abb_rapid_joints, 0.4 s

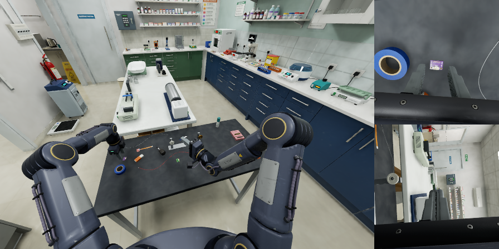R joints 1 40 6 125 147 64 -102, 536 -30 1036, 80 60 0, -1 0 100, 0. L joints 23 54 15 61 -36 66 -90, 597 372 866, 0 0 -100, 100 -1 0, 38. Torso joints 516. Base. Camera 59 -7 1540, 77 -7 -64, -9 -100 0
T_ROB_R: MoveAbsJ [0.8,40.0,6.4,125.4,146.9,63.8,-102.0], vmax, fine, tool0;
T_ROB_R: g_MoveTo 0.0;
T_ROB_L: MoveAbsJ [23.3,53.6,15.4,60.7,-35.5,65.8,-90.5], vmax, fine, tool0;
T_ROB_L: g_MoveTo 38.1;
Set_torso [516.3];
Set_base [0.0,0.0,0.0];

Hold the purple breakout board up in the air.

T_ROB_L: MoveAbsJ [23.6,54.7,15.1,60.9,-35.8,64.4,-90.3], vmax, fine, tool0;
Set_base [-0.1,0.0,0.0];
